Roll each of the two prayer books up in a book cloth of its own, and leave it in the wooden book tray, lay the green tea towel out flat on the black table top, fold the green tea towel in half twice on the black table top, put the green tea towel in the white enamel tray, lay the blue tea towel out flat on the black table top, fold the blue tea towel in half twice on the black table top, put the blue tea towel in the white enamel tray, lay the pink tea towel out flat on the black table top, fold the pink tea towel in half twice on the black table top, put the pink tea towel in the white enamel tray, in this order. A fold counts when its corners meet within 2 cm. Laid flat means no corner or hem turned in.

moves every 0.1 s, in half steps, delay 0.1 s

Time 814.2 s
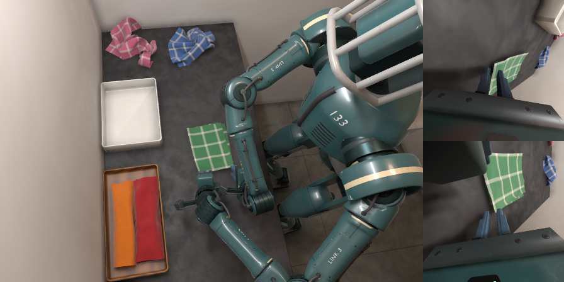C565 R534756341477572565488432572015e529686370 L510758337497573568489432572016e564706246

R505484495488500498500 L497484494488500498500
R503484495488500498500 L497482494488500498500
R504484497488500498500 L497484494488500498500
R504486497490500497500 L497486496490500497500
R502490498492500499500 L498490498492500499500
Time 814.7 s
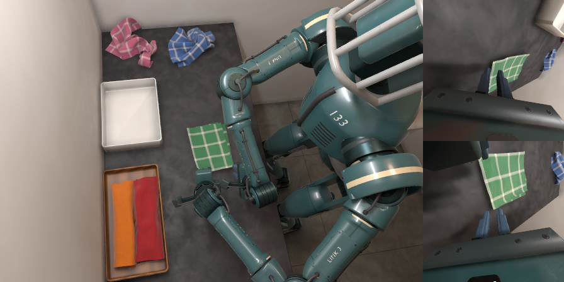C565 R535752340478580557487440579015e525682374 L509754335498580560487440579016e560701246

L500494500
L500498500
hold
hold
R501498508496502499500 L497498506496500499500
R500498514494502497500 L494496513494500499500
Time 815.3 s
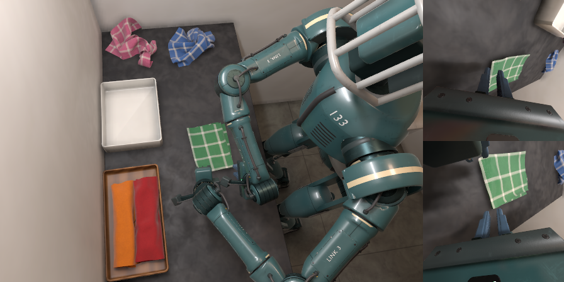C565 R535752340479581555487442580015e524681376 L509753336499581558487442581016e559700247

R497498521492500497500 L493496519492500499500
R497498523490500497497 L491496523490500499497
R498494527487502496500 L489496526488500498500
R498494531487502496500 L490496528486498498500
R498496533487502496500 L490494530484498498500
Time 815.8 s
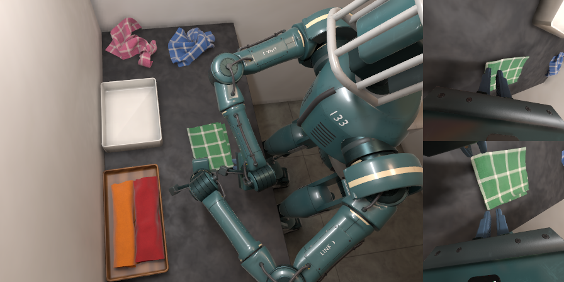C565 R535751346482586547486450586012e519679387 L507752341500586551486450585013e551698254

R498496533485502494500 L488494532484500498500
R496496533485502494500 L488496532486500498500
R497496535485502494497 L488496532486500498497
R496496533485502496500 L488496532486500498500
R496496533487502496500 L488496532486500498500
